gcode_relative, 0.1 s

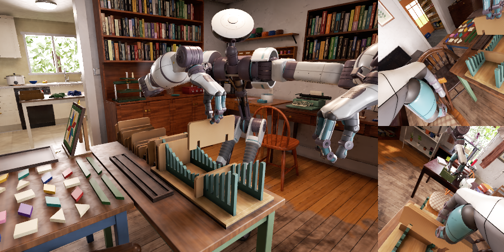R 718 218 298, -1 -1 -100, 30 95 -1, 7, tips 20 46 154, 31 74 155, 6 74 155. L 805 616 280, 0 0 -100, -76 65 0, 17, tips 19 -40 153, 30 -78 155, 6 -78 155. Base. Camera 1430 637 487, -77 -58 -26, -59 80 -1

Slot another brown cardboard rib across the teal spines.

T1 G91 G1 X6.3 Y20.3 Z-7.6 A0.0 B0.0 C0.0 S0.0
T2 G91 G1 X0.0 Y0.0 Z0.0 A0.0 B0.0 C0.0 S17.3
